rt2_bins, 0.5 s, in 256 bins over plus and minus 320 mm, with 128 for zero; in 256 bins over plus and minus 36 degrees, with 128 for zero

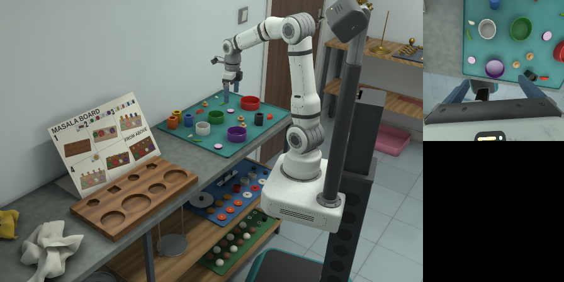R 446 -211 226, -1 1 -100, -1 -100 -1, 110. Base. Camera -150 1435 1043, 33 -79 -52, -92 -39 1

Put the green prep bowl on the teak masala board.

0 128 128 128 128 128 129 0 142 129 85
